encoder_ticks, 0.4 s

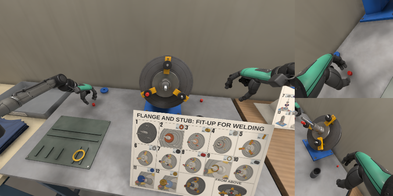R joints 56 70 -49 106 79 -51 2, 538 -267 247, 18 10 -98, 86 48 21, 53, tips 14 13 125, 24 80 126, 6 81 126, -10 40 66, -21 39 60. L joints 59 53 -66 50 99 -44 -38, 598 445 47, 1 1 -100, -93 36 0, 33, tips 15 -23 125, 24 -71 125, 7 -71 125, -10 -40 66, -22 -40 60. Torso joints 365. Base. Head 9 40. Camera 96 14 564, 74 12 -66, 16 -99 0
2681,2846,1490,3251,2945,1472,2071,53,14,13,125,24,80,126,6,81,126,-10,40,66,-21,39,60,2720,2650,1302,2621,3169,1548,1621,33,15,-23,125,24,-71,125,7,-71,125,-10,-40,66,-22,-40,60,365,0,0,2048,2153,2504

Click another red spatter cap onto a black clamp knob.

2681,2845,1490,3250,2945,1472,2070,53,15,13,125,24,80,126,6,81,126,-10,40,65,-21,39,60,2717,2630,1306,2587,3170,1553,1617,33,15,-22,125,24,-71,125,7,-70,125,-10,-40,65,-22,-40,60,365,0,0,2048,2152,2504
